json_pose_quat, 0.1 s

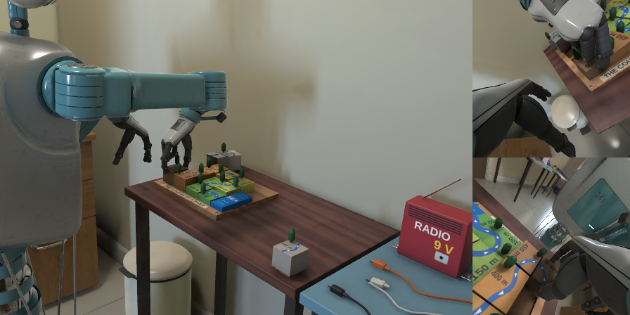R 480 -92 61, 1 0 -100, -99 12 -1, 35, tips 14 13 124, 14 80 125, 7 45 63. L 435 44 58, -17 0 -99, -99 0 17, 96, tips 15 12 123, 21 -106 124, 4 -106 125. Base. Camera -431 -1052 559, 73 60 -33, 64 -76 5
{"right": {"position": [0.480, -0.092, 0.061], "rotation": [0.002, -0.664, 0.748, -0.002], "gripper": 0.035, "thumb": [0.014, 0.013, 0.124], "index": [0.014, 0.080, 0.125], "middle": [0.007, 0.045, 0.063]}, "left": {"position": [0.435, 0.044, 0.058], "rotation": [0.061, 0.705, -0.704, -0.061], "gripper": 0.096, "thumb": [0.015, 0.012, 0.123], "index": [0.021, -0.106, 0.124], "middle": [0.004, -0.106, 0.125]}, "base": [0.000, 0.000, 0.000]}

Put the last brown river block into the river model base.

{"right": {"gripper": 0.039, "thumb": [0.014, 0.010, 0.124], "index": [0.014, 0.084, 0.125], "middle": [0.007, 0.043, 0.068]}}
